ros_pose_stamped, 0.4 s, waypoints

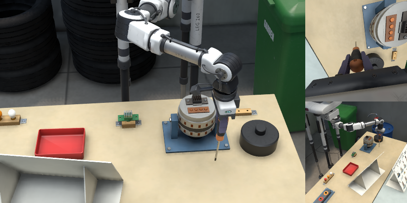R 811 128 184, 0 1 -100, -100 -4 0, 31. Base. Camera 1876 -158 1261, -74 5 -67, 8 100 0
pose: {position: {x: 0.8114, y: 0.1281, z: 0.1842}, orientation: {x: -0.721, y: 0.693, z: 0.003, w: 0.004}}
gripper: {position: 0.0313}
base: {forward: 0.0000, left: 0.0000, turn_left: 0.000}

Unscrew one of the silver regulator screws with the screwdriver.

pose: {position: {x: 0.7874, y: 0.1238, z: 0.2353}, orientation: {x: -0.440, y: 0.898, z: 0.003, w: 0.001}}
gripper: {position: 0.0217}
base: {forward: -0.0002, left: 0.0001, turn_left: 0.000}
